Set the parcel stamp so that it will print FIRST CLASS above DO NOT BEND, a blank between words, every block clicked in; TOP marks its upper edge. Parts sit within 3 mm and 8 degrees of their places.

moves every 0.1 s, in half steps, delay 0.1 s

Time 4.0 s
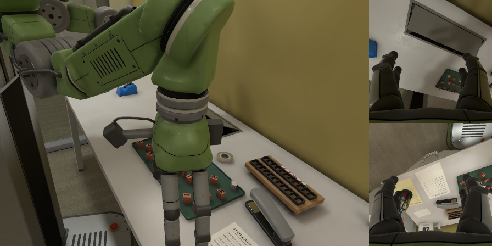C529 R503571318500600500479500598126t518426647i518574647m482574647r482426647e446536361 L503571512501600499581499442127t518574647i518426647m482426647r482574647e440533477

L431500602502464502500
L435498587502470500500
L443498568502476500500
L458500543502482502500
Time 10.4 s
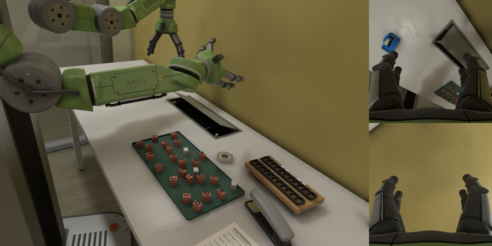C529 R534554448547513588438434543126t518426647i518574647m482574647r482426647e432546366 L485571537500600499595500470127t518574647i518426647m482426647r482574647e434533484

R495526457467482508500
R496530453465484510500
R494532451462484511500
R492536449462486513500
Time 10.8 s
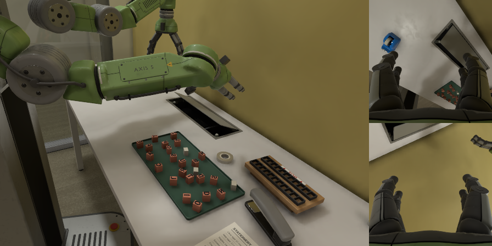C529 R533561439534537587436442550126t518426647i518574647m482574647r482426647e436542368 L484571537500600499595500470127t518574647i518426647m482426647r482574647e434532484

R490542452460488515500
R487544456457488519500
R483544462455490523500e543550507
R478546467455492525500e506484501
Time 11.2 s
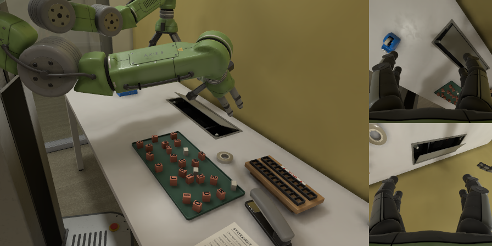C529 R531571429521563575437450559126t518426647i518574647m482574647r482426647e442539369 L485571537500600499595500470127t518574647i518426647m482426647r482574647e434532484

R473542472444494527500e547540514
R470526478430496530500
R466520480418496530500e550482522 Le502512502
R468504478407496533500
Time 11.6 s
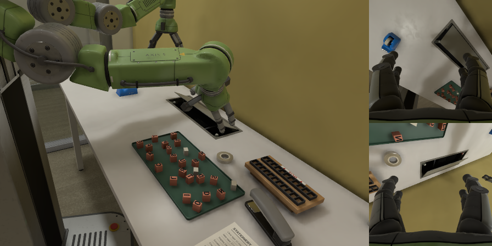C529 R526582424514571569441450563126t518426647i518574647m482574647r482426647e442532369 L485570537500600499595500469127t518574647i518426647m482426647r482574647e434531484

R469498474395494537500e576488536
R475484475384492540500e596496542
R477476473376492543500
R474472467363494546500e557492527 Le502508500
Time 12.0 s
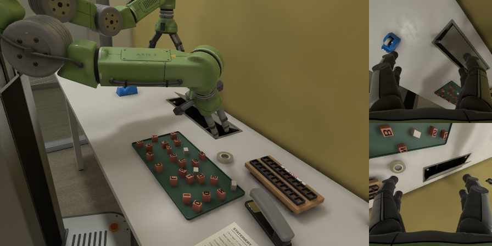C529 R523585422516573566443452567126t518426647i518574647m482574647r482426647e438529368 L484571537500600499595500470127t518574647i518426647m482426647r482574647e434532484

R479464473361494549500e556506523
R489458478354494554500e537502507
R491452479350494554500
R490456483350494558500
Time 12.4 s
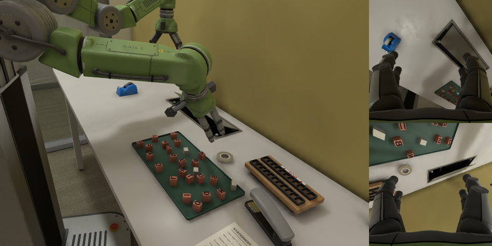C529 R519585417521576561444458572126t518426647i518574647m482574647r482426647e432522367 L484571537500600499595500470127t518574647i518426647m482426647r482574647e434532484

R498454488351496562500
R501454492353496564500
Re537494495 L498500500502500500500e507538507
Re533514494 Le509546509
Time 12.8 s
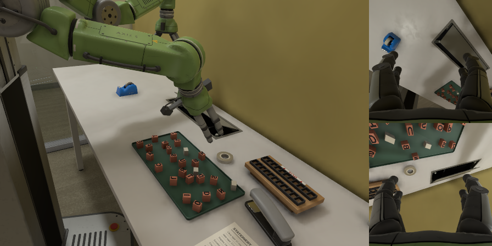C529 R518584415523580556444464574126t518426647i518574647m482574647r482426647e431512367 L484571537500600499595500469127t518574647i518426647m482426647r482574647e433527483

Re531524494
Re531520494
Re531520494
Re531520494
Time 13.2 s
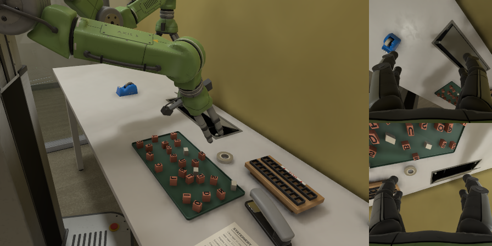C529 R518585415523580556444464575126t518426647i518574647m482574647r482426647e431511367 L485571537500600500595500469127t518574647i518426647m482426647r482574647e434533484

Re531520494
Re533520494 L498498498
Re490516499
hold
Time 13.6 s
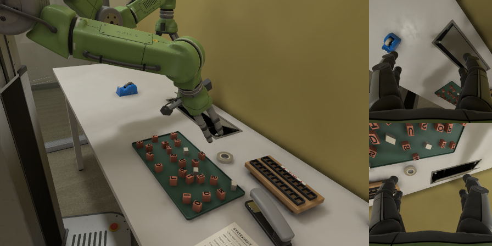C529 R518585415523580556444464575126t518426647i518574647m482574647r482426647e431511367 L484571537500600500595500470127t518574647i518426647m482426647r482574647e434533484

R512458503364500560500
R533464510373502547500
R556462517383504530500e541498507 Le503518504
R560466522395510519500e532514506
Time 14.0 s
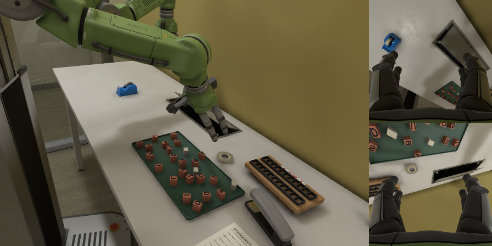C529 R523584416524582553443468575126t518426647i518574647m482574647r482426647e436506368 L484571537500600500595500470127t518574647i518426647m482426647r482574647e434530484

R560462524406516511500e523518507
R569454527417520500500e486518498
R561450528430522495500e490518499
R563448528441524487500e508516503
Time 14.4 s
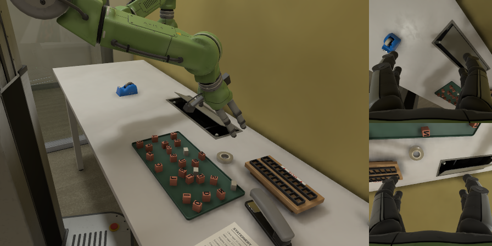C529 R533584419533580549440477577126t518426647i518574647m482574647r482426647e443505370 L485571537500600500595500470127t518574647i518426647m482426647r482574647e434532484

R575438531450526480500e511516505
R557444525462526481500e504518502
R552444523473526476500e496518501
R546440522481524475500e494520499
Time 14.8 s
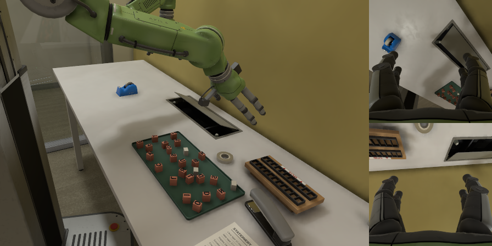C529 R548575424552571547441491580126t518426647i518574647m482574647r482426647e446504371 L484571537500600500595500470127t518574647i518426647m482426647r482574647e434532484

R542438517489522472500e490520499
R537438513498518469500e488520499
R529442508504514470500e486522496
R526440505510510469500e483526494
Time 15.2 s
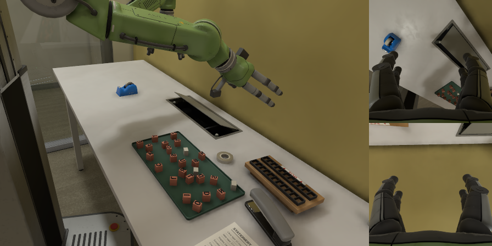C529 R557563426570556545446500584126t518426647i518574647m482574647r482426647e445504371 L484571537500600500595500470127t518574647i518426647m482426647r482574647e434532484

R527440497514510467500e483530494
R531442478510516467500e489520495
R537444460506522468500e498506498
R536444452504526470500e504500500
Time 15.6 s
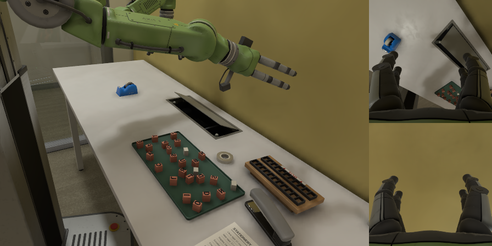C529 R564550424584535541454505589126t518426647i518574647m482574647r482426647e442508370 L484571537500600500595500470127t518574647i518426647m482426647r482574647e434534484

R532444452501530472500e504500502
R526442449501532472500e500502502
R521440448501536472500e482594496
R519434432500546470500e477694493 Le502502502
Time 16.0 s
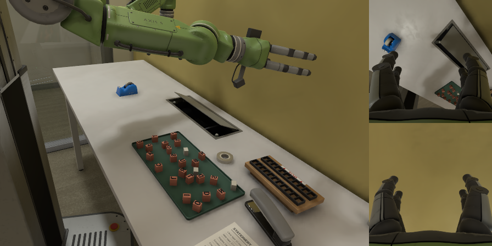C529 R571539417593515533465508593126t518426647i518574647m482574647r482426647e443507370 L484571537500600500595500470127t518574647i518426647m482426647r482574647e434533484

R517422411500552470500e486742496
R504410404501552474500e496738500 Le500492500
R489408408503548478500e506702503
R476398418503540476500e511652505
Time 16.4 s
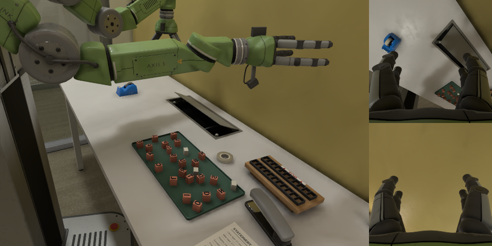C529 R576530404599492510491511599126t518426647i518574647m482574647r482426647e442533370 L484571537500600500595500470127t518574647i518426647m482426647r482574647e434534484

R474402432503532474500e552684521 Le500494500
R483440462502520482500e548626520
Re540588515
R495498489e529572512
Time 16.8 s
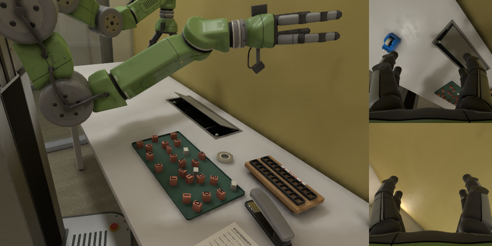C529 R573514394598480493509509599126t518426647i518574647m482574647r482426647e445555371 L484571537500600500595500470127t518574647i518426647m482426647r482574647e434533484

Re523570509
Re521560509 Le500496500
Re515538506
hold
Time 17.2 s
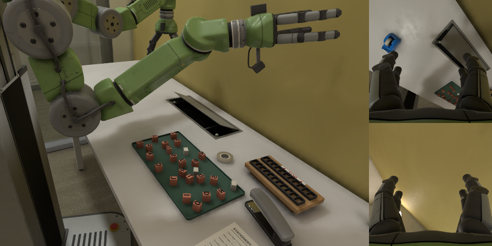C529 R572515393597479491511509599126t518426647i518574647m482574647r482426647e447562372 L484571537500600500595500470127t518574647i518426647m482426647r482574647e434534484

hold
hold
hold
hold
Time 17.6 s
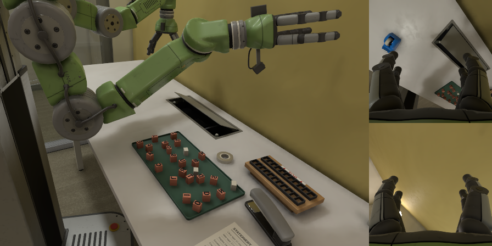C529 R572515393597479491511509599126t518426647i518574647m482574647r482426647e448564373 L484571537500600500595500470127t518574647i518426647m482426647r482574647e434533484

R497500496
hold
hold
R502508502499498506500
R505522509499498512500
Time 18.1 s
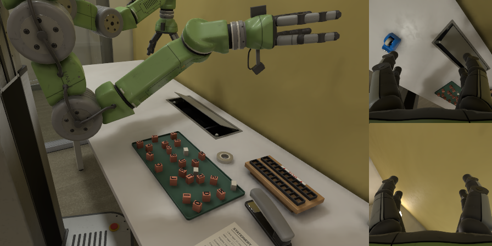C529 R572515393597479491511509599126t518426647i518574647m482574647r482426647e448564373 L484571537500600500595500470127t518574647i518426647m482426647r482574647e434534484

R508542517497496524500
R509562525494492535500
R506586535492488547500
R497604540491488557500
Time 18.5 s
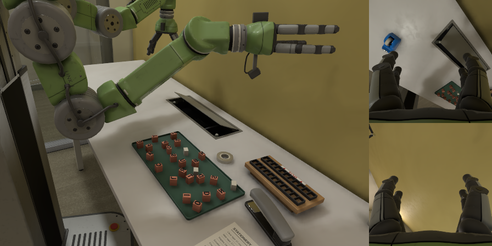C529 R574525396600495495506513599126t518426647i518574647m482574647r482426647e449564373 L484571537500600500595500470127t518574647i518426647m482426647r482574647e434534484

R483612540488486563500
R469610538488486565500
R453606535490486567500
R440600531490486567500
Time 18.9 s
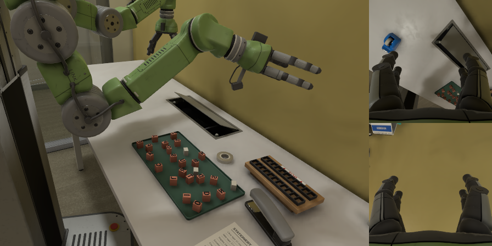C529 R571549405593537502489521597126t518426647i518574647m482574647r482426647e452563375 L484571537500600500595500470127t518574647i518426647m482426647r482574647e434534484

R426590525490486567500
R415580522490486567500
R401570518490486567500
R398556514490488565500
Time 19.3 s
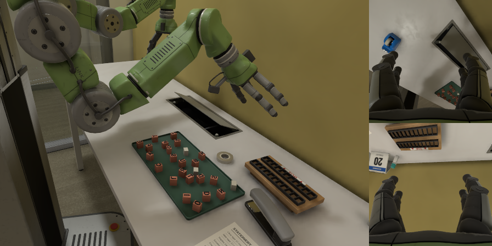C529 R555570411565576506469519593126t518426647i518574647m482574647r482426647e456562378 L484571537500600500595500470127t518574647i518426647m482426647r482574647e434534484

R410536507491490555500
R427520501492492545500
R434514500493494539500
R442510499496494534500
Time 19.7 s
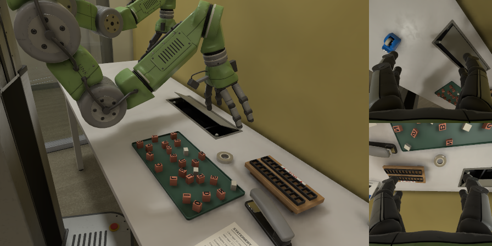C529 R535579414530595503456511589126t518426647i518574647m482574647r482426647e459560380 L484571537500600500595500470127t518574647i518426647m482426647r482574647e434534484

R452506498497496528500
R458500497497496524500
R458498499495496522500
R462496499498498518500
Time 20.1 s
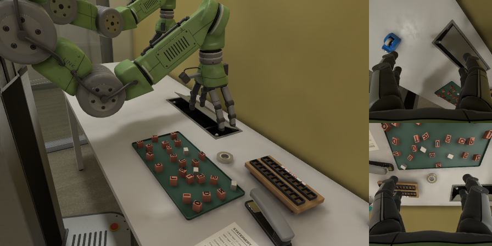C529 R524581413509600501450504587126t518426647i518574647m482574647r482426647e457552379 L484571537500600500595500470127t518574647i518426647m482426647r482574647e434534484

R470496498498498516500
R482496498499498510500
hold
R496498498
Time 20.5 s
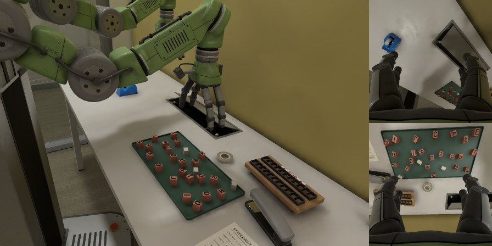C529 R517580413498600498448501586126t518426647i518574647m482574647r482426647e455544379 L484571537500600500595500470127t518574647i518426647m482426647r482574647e434534484

hold
hold
Rt500506500i500494500m500494500r500506500
R498500500502500496500t500512500i500488500m500488500r500512500
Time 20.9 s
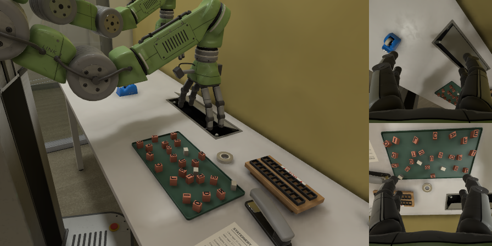C529 R517580413498600498448500586126t518426647i518574647m482574647r482426647e455544378 L484571537500600500595500470127t518574647i518426647m482426647r482574647e434534484

R500500500t500511500i500489500m500489500r500511500
R502502500t500509499i500489499m500489499r500511499
R502504502502498496500t500506500i500489500m500489500r500511500
R502504502505498495500t500505500i500489500m500489500r500511500
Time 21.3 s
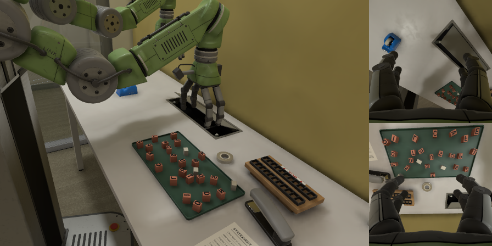C529 R518581414500600500448500585103t518440647i518559647m482559647r482441647e455545378 L484571537500600500595500470127t518574647i518426647m482426647r482574647e434534484

R502504502505498493500t500506500i500488500m500488500r500512500
R504506502505498493500t500507500i500489500m500489500r500511500
R504508502505498493500t500508500i500489500m500489500r500511500
R504508502505498493500t500508500i500488500m500488500r500512500
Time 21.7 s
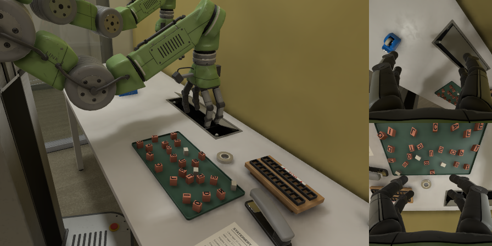C529 R519582415505600503447500585081t518448647i518545647m482545647r482455647e454549378 L484571537500600500595500470127t518574647i518426647m482426647r482574647e434534484

R503508504505498493500t500509500i500488500m500488500r500512500
R502510502505498493500t500509500i500488500m500488500r500512500
R502510502505498493500t500509500i500488500m500488500r500512500
R502510502505500491500t500511500i500488500m500488500r500512500
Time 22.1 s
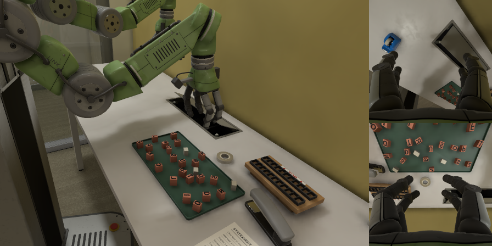C529 R520584416510599507445500584056t518459647i518531647m482531647r482469647e452553377 L484571537500600500595500470127t518574647i518426647m482426647r482574647e434534484

R501512504505500491500t500512500i500494500m500494500r500506500
R501512504505498493500t500512500i500495500m500495500r500505500
R504512502505498493500t500509500i500499500m500499500r500501500
R504512502505498493500t500508498i500486496m500486496r500514496
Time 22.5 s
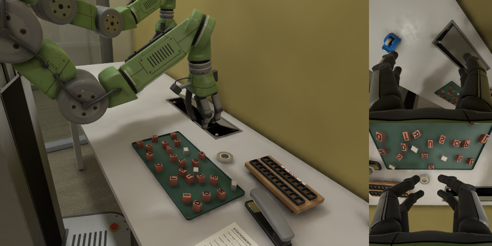C529 R521587417516598511445500583033t518473647i518522647m482522647r482478647e450556375 L484571537500600500595500470127t518574647i518426647m482426647r482574647e434534484

R502514502505498493500t500502500i500499500m500499500r500501500
R502512502505498493500t500504499i500495499m500495499r500505499
R502512502505498493500t500501501i500506502m500506502r500494502
R504512502505498493500i500504501m500504501r500496501
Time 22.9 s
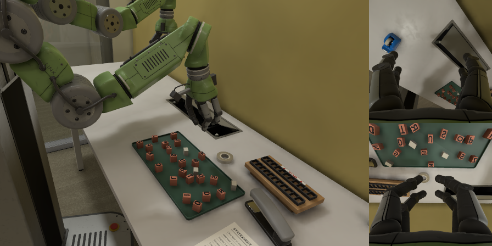C529 R522590418521597514443500582022t518479646i518517646m482517646r482483646e447558374 L484571537500600500595500470127t518574647i518426647m482426647r482574647e434534484

R504512502505498493500
R502512502505498493500
R502510502505500493500
R502510502505500493500
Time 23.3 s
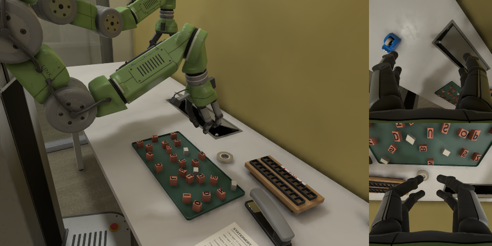C529 R523592419525595518442500582026t518479647i518521647m482521647r482479647e444560372 L484571537500600500595500470127t518574647i518426647m482426647r482574647e434534484

R502510502505498493500
R502510502505498493500
R504510502505498493500
R502508502505498493500
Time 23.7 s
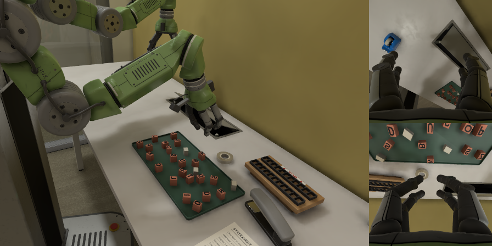C529 R524595420530593521442500581026t518479647i518521647m482521647r482479647e442561371 L484571537500600500595500470127t518574647i518426647m482426647r482574647e434534484

R502506502505498491500
R502506502505498491500
R502506502505498493500
R502504502505500495500
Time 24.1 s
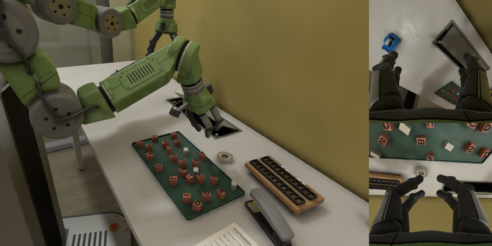C529 R525596421535590525440501580026t518479647i518521647m482521647r482479647e439562369 L484571537500600500595500470127t518574647i518426647m482426647r482574647e434534484

R502502500504500497500
R500502500
Re493484495
Re492482497
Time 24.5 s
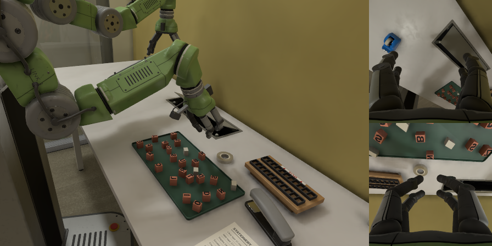C529 R525597421537589527440500580026t518479647i518521647m482521647r482479647e437562368 L484571537500600500595500470127t518574647i518426647m482426647r482574647e434534484

hold
Re494486497
Re494486497
Re494486497
Re494486497
R500496500
Re496486500
hold
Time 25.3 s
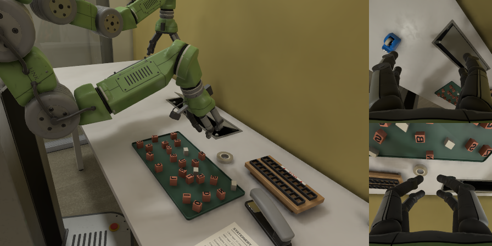C529 R525597422537589527440500580026t518479647i518521647m482521647r482479647e437561368 L484571537500600500595500470127t518574647i518426647m482426647r482574647e434534484

hold
R498498498
R498500498 L498500498
R498510498e498506500 L498510498e502512502
R498528498e496518498 L498526498e502528502
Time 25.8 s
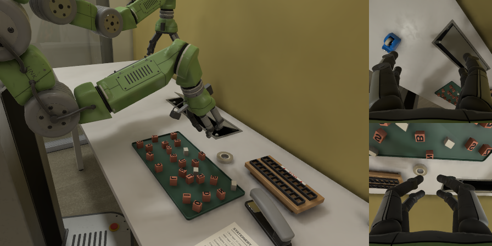C529 R525597422537589527440500580026t518479647i518521647m482521647r482479647e437560368 L484571537500600500595500470127t518574647i518426647m482426647r482574647e434534484

R498542498e494528497 L498540500e500538500
R498538500e496532498 L500538500e500536500
R498530500e498532500 L500532498e500532500
R498528500e500532500 L498528498e500530500
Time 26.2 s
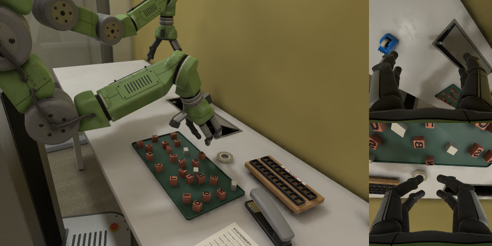C529 R525604421537589527440500580026t518479647i518521647m482521647r482479647e437565368 L484578537500600500595500469127t518574647i518426647m482426647r482574647e434540484

R498528498e500532500 L496528498e500530500
R500528498e500532500 L498528498e500530500
R500520498e502530502 L498520498e502526502
Re502520502 Le504514502
